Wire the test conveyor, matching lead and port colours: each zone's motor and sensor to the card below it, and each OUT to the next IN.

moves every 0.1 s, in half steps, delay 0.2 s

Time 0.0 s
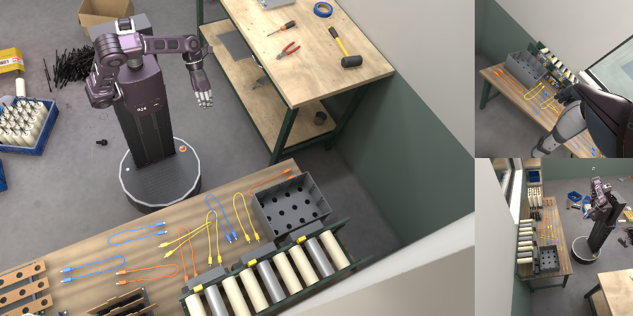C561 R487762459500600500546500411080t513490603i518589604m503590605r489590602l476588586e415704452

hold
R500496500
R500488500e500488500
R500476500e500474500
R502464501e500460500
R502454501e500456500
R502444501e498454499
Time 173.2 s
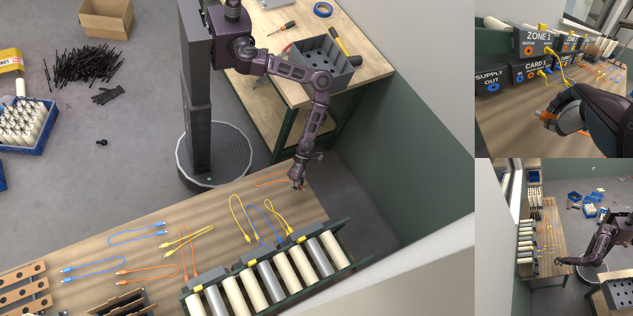C561 R596844405531590470430500429010t512529604i520551605m505552605r491536547l482535543e601758484

R499480477498548499500t503520492i499490496m499491495
R490428486496534499500t503521492m499490495e502462494
R484382491494524498500t503518493i498491497m499491496
R484368493492518498500t502516494i498492497m500493497
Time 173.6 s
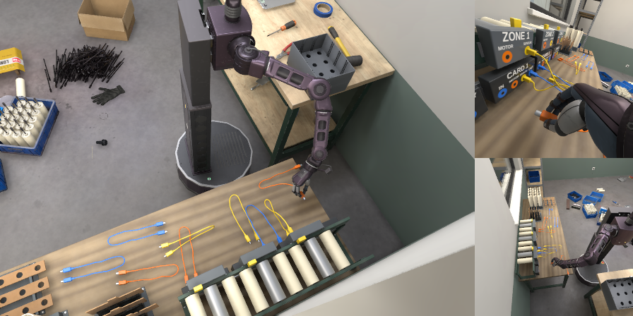C561 R596842397519590460409500458010t512529605i520551605m505551605r491536547l482535543e599761476

R484368491492518498500t503518494i498491497m500492497
R483368488494518498500t503520492i499490496m500491496
R485368489494518498500t503521492i499489496
R485366489492518499500
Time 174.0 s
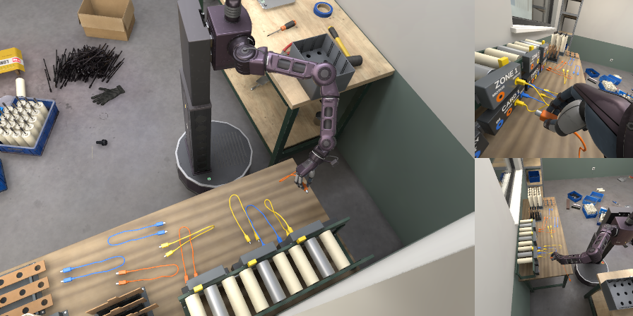C561 R593815395515587454404500471010t513529605i519551605m505551605r491536547l482535543e600743479

R485368489492518499500
R485368489492518499500
R483372488494516500500
R484378491494516500500
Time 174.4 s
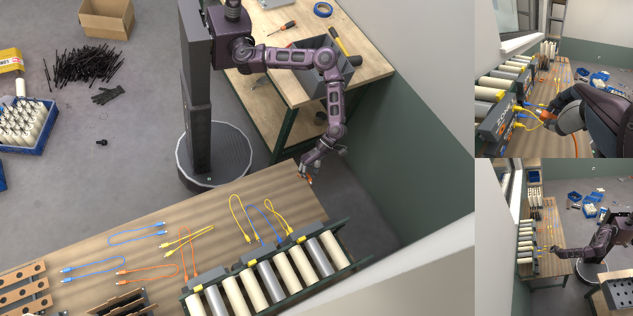C561 R590788392509585448401501483010t513529605i520551605m505551605r491536547l482535543e597727481

R488390492494514500500
R490408492494512500500
R491428495496510501500
R493448496497508501500
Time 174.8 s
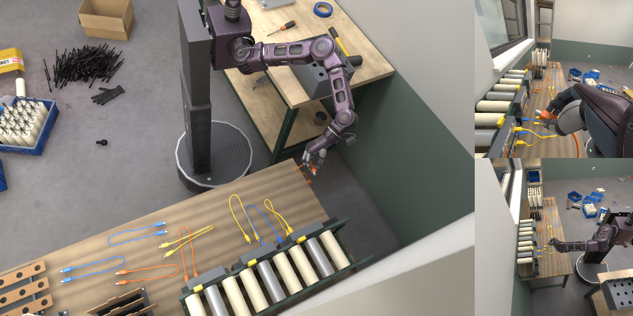C561 R587764390504583444400500494010t513529605i520551605m505551605r491536547l482535543e592717481

R494466498
R496486501498502499500
hold
hold
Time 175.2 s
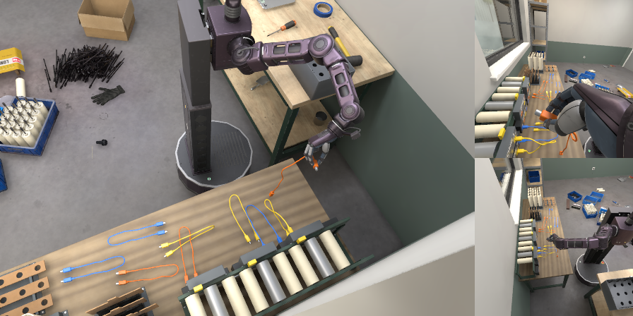C561 R586755389501582443400500498010t513529605i520551605m505551605r491536547l482535543e590714480

hold
hold
hold
hold
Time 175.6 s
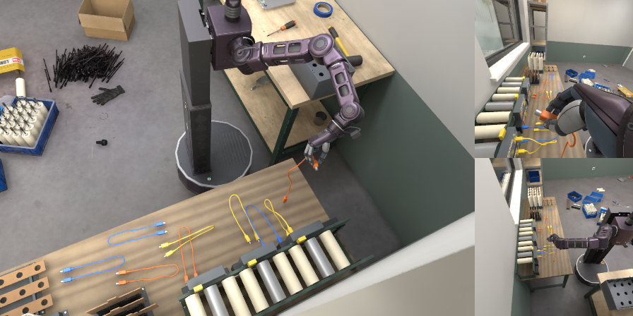C561 R586755389501582443400500499010t513529605i520551605m505551605r491536547l482535543e590714480

hold
R499500502
hold
hold
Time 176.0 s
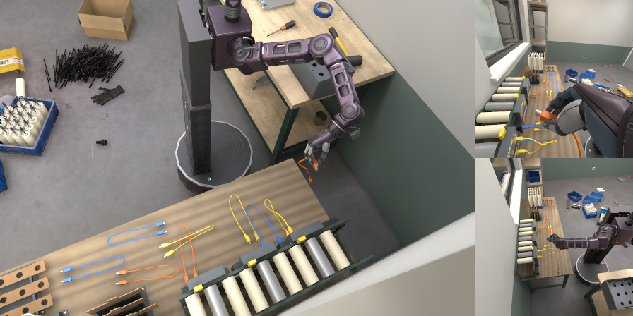C561 R586755389501582443400500499010t513529605i520551605m505551605r491536547l482535543e590714480

hold
R497498503
hold
hold
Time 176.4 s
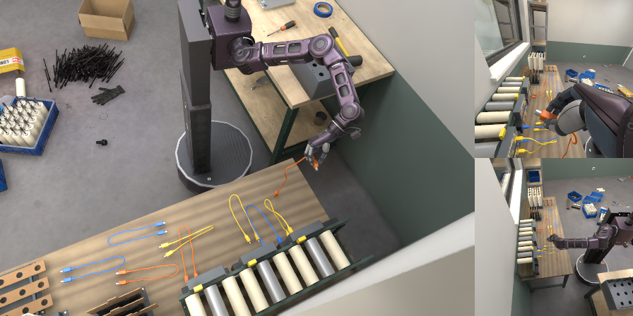C561 R586755389501582443400500499010t513529605i520551605m505551605r491536547l482535543e590714480

hold
hold
hold
hold
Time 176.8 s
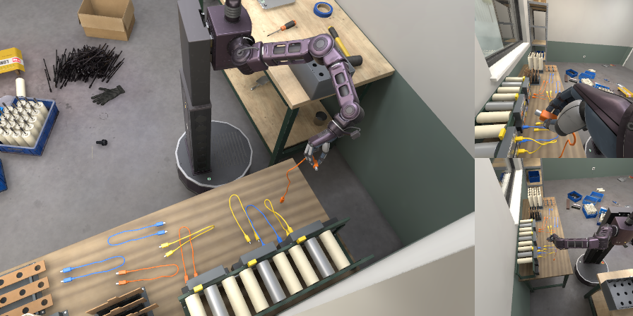C561 R586755389501582443400500499010t513529605i520551605m505551605r491536547l482535543e590714480

hold
hold
hold
hold
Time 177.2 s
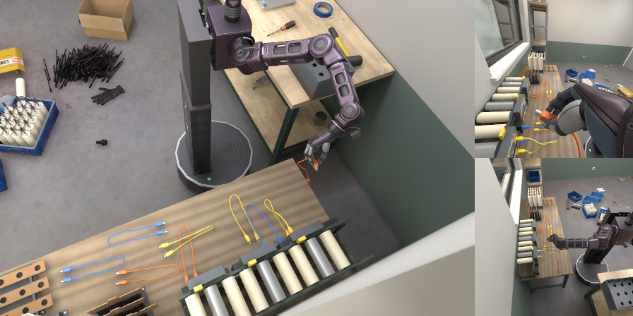C561 R586755389501582443400500499010t513529605i520551605m505551605r491536547l482535543e590714480

hold
hold
hold
hold
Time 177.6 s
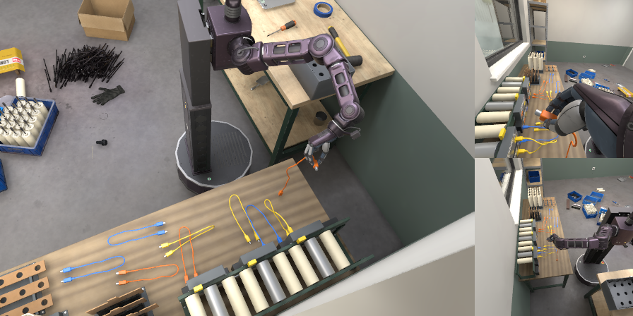C561 R586755389501582443400500499010t513529605i520551605m505551605r491536547l482535543e590714480

hold
hold
hold
hold
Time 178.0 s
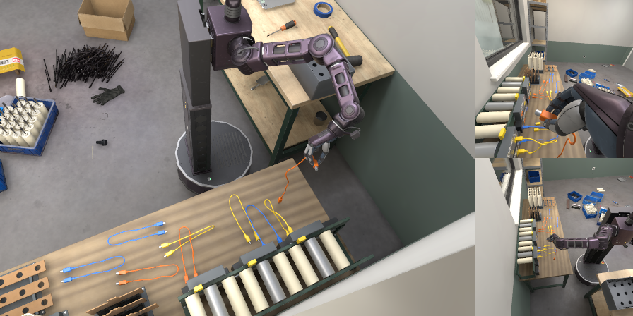C561 R586755389501582443400500499010t513529605i520551605m505551605r491536547l482535543e590714480

hold
hold
hold
hold
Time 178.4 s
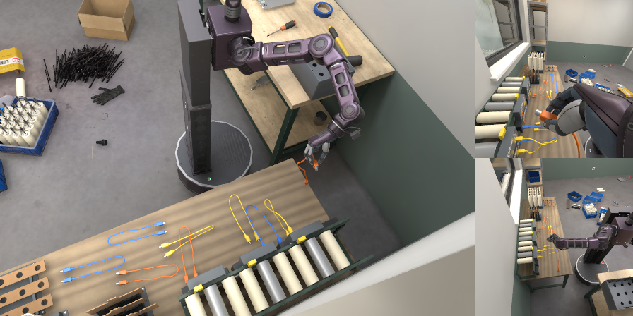C561 R586755389501582443400500499010t513529605i520551605m505551605r491536547l482535543e590714480

hold
hold
hold
hold
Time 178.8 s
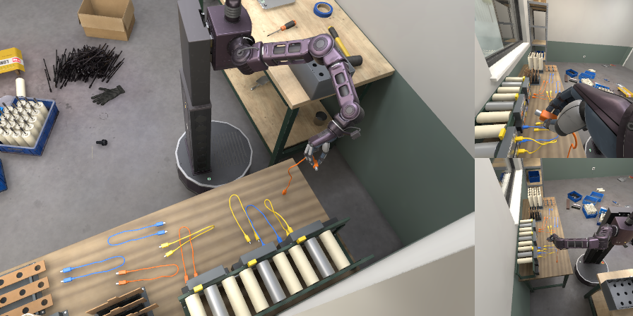C561 R586755389501582443400500499010t513529605i520551605m505551605r491536547l482535543e590714480

hold
hold
hold
Re514522502
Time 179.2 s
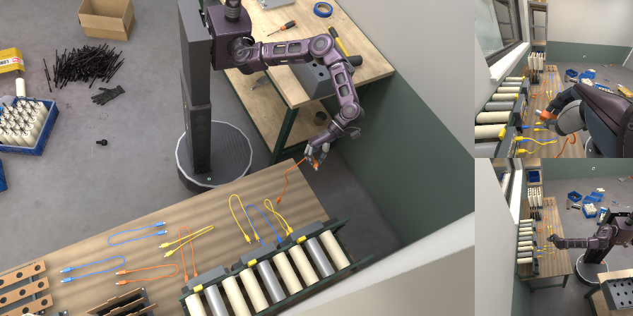C561 R586755389501582443400500499010t513529605i520551605m505551605r491536547l482535543e590714480

Re527548507
Re534566507
Re530570499
Re525574495
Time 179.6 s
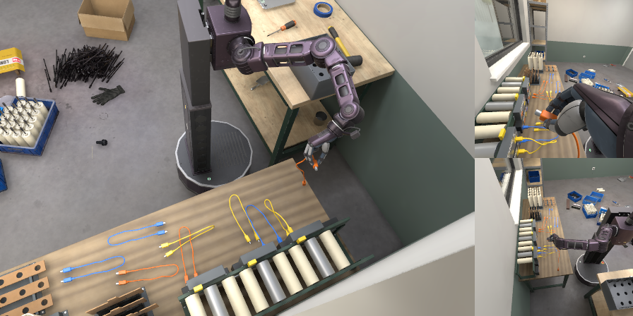C561 R586755389501582443400500499010t513529605i520551605m505551605r491536547l482535543e593718481

Re520578490
Re515582480
Re509580473
Re502560480
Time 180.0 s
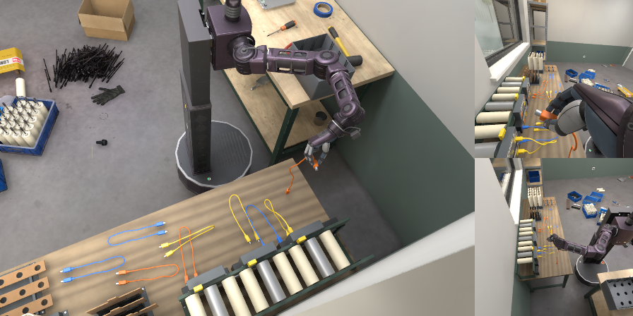C561 R586755389501582443400500499010t513529605i520551605m505551605r491536547l482535543e598733481

hold
hold
hold
hold
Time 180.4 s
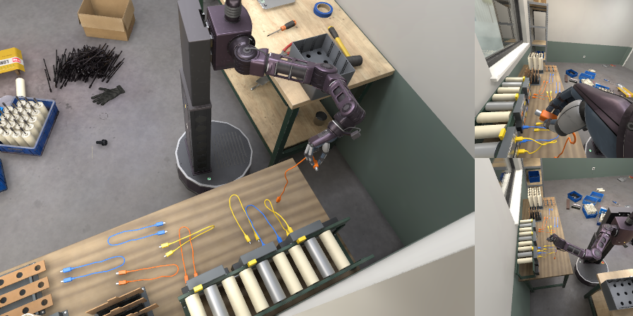C561 R586755389501582442400500499010t513529605i520551605m505551605r491536547l482535543e600745478

B500499500
B498492500
B495479500
B491466501
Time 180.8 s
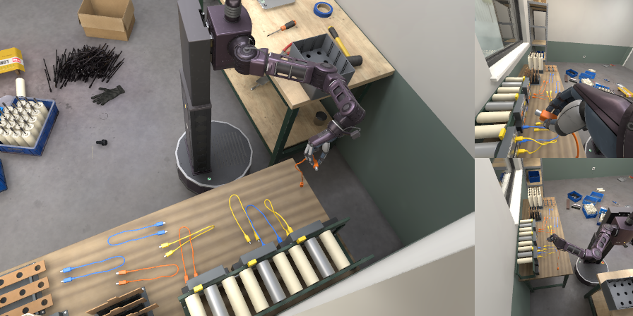C561 R586755389501582442400500499010t513529605i520551605m505551605r491536547l482535543e600745477

B490459501
Rt503517493i498491496 B490459501
Rt502514495i498492497m500493497 B492467500
B495480500
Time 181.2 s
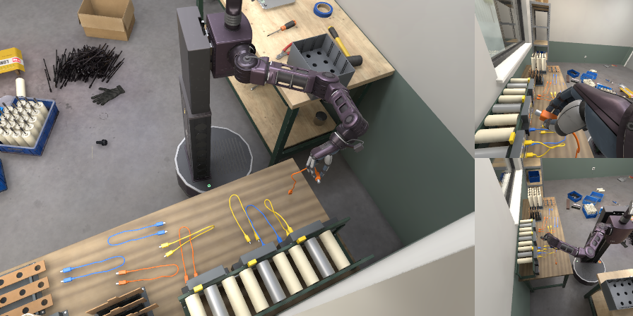C561 R587756374501582443400500498010t513529605i520551605m505551605r491536547l482535543e600745466

hold
hold
hold
hold
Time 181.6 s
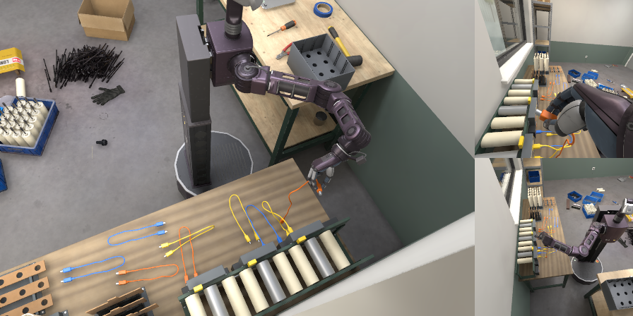C561 R587755367501582443400500498010t513528605i520551605m506551605r491536547l482535543e601744457

hold
hold
hold
hold
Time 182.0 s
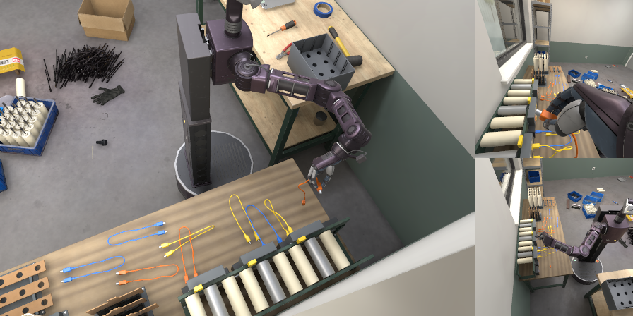C561 R587755367501582443400500498010t513528605i520551605m506551605r491536547l482535543e600744457

hold
hold
hold
hold
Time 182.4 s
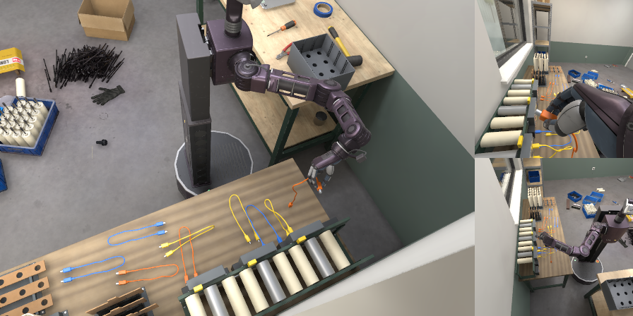C561 R587755368501582442400500498010t513528605i520551605m506551605r491536547l482535543e600744457

hold
R494498511
R489498520e504492520
R486498531e507484532
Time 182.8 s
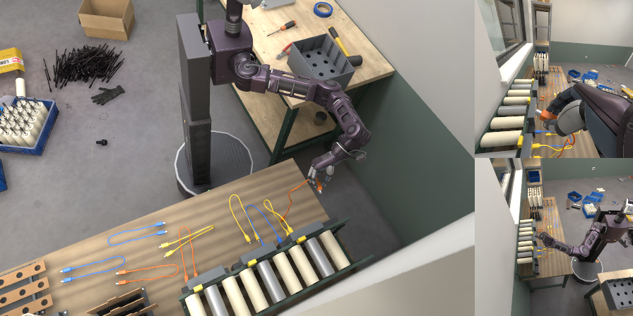C561 R587755368501582443400500498010t513528605i520551605m506551605r491536547l482535543e601745457

R483498541e507480542
R479498552e506472559
R474500561e504464566
R472508567t502516495e503482568
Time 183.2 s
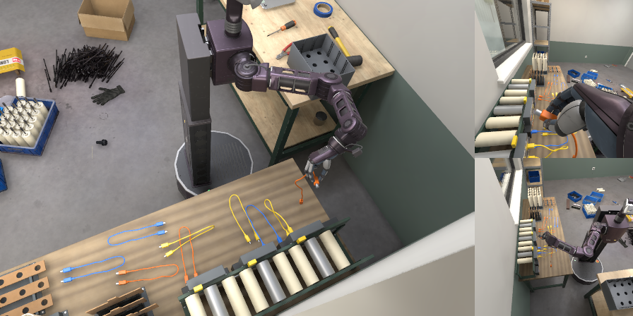C561 R584755374501582442400500498010t513528605i520551605m506551605r491536547l482535543e602742463

R472516567t502518493i499491497m499491496
R474514559t502520493i499490497
R479506552t503521492m499490495
R479500552
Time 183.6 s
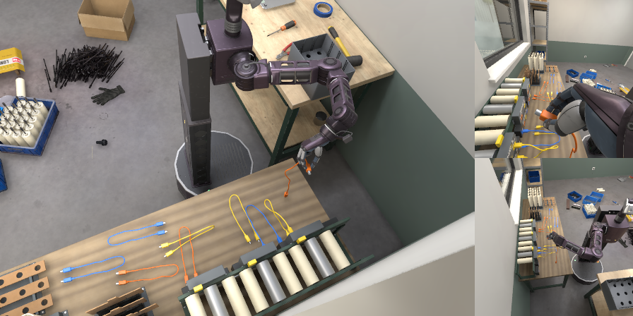C561 R579758388501582442400500498010t513529605i520551605m506551605r491536547l482535543e603739481

R475500557t502517494i498491497m499491496
R475508557t502514495i498492497m499493497
R473522550t502516494m499492496e495524542
R449548528t502519493i498490497m500491496e500536521
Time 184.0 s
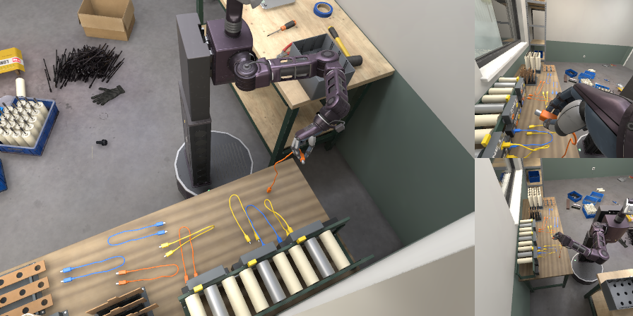C561 R575758398501582442400500498010t513529605i520551605m505551605r491536547l482535543e602739489

R421570504502502501500t503521491i498490496m500490495
R394576489504504499500t502518493i498491497m500492496
R382570487508504501500t502520492i498490496m499491496
R382570489516508501500
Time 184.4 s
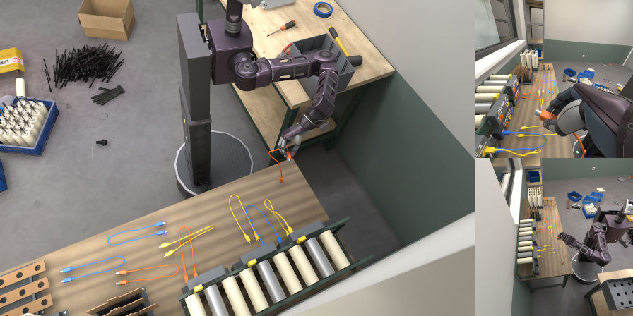C561 R564769402501582443400500499010t513529604i520551605m506551605r491536547l482535543e602745494

R400578491523510501500e502464402
R455594496521502500500e503490434
R517604506515492499500
R569600514506484500500
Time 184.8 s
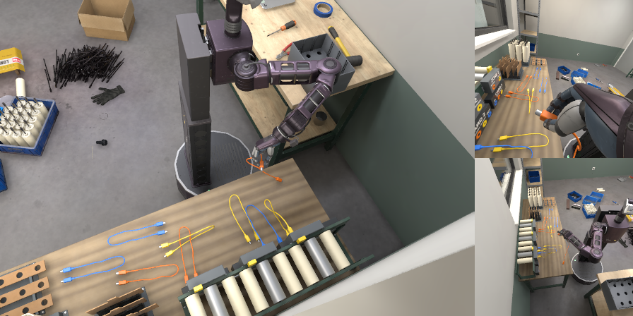C561 R542785400498588453400500504010t513529604i519551605m505551605r491536547l482535543e603740480

R595590518502480501500
R605586519500478500500
R604586515501476498500
R601590506501476498500
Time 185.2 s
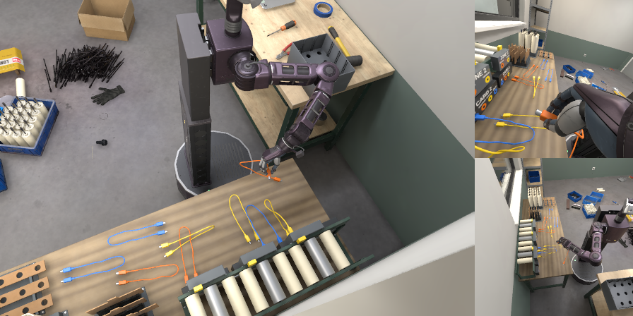C561 R557805402503590457400499492010t513529604i519551605m505551605r491536547l482535543e603749483

R595592493501478498500
R579596469501480498500
R561598442501480498500
R542596417501482498500
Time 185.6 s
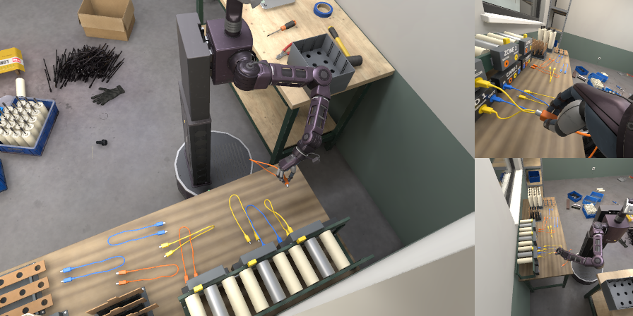C561 R579827401510590458403499475010t513529604i519551605m505551605r491536547l482535543e601767490

R527590406501484498500
R519584403499486497500e468580403
R517574409499488497500e459574407
R515554415498490499500
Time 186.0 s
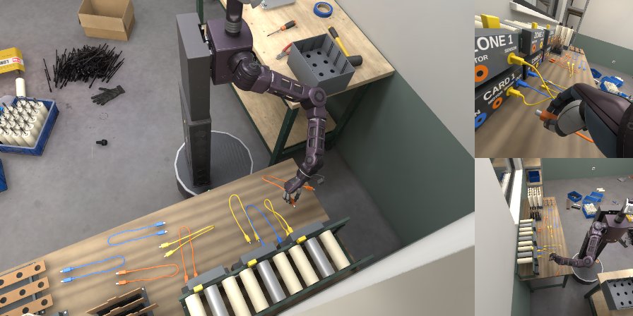C561 R586845385514591460406500465010t513529604i519551605m505551605r491536547l482535543e598779477

R513534422
R510518438
R506506456
R502500475501498498500t501517494i499491497m500492497
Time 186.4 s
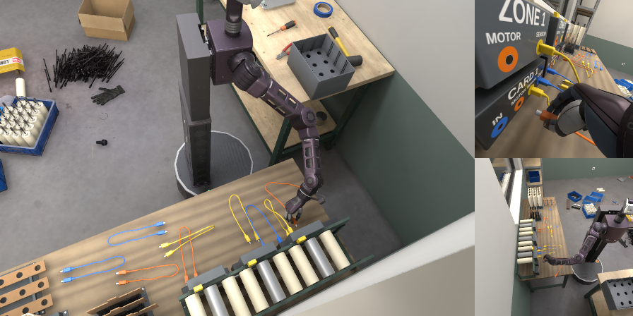C561 R589856368516590460408499461010t513529604i519551605m505551605r491536547l482535543e588792456

Rt501514495i500493497m500493497
hold
Ri499493498
R499498502
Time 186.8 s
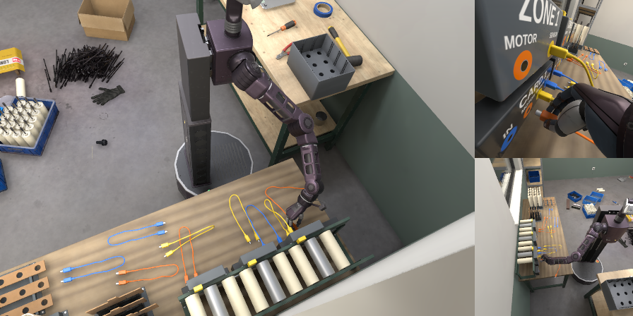C561 R590857364517590461408500460010t512528604i520551605m505551605r491536547l482535543e587792452

hold
hold
R504498495502502501500
R510496489505502504500
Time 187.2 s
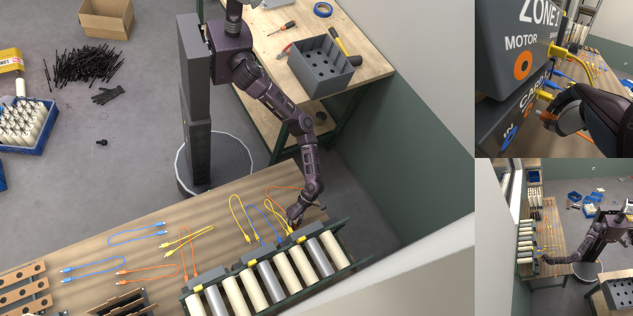C561 R590857364517590461408500460010t512528604i520551605m505551605r491536547l482535543e587792452

R509496486
R506498489
R504498493
R504498495
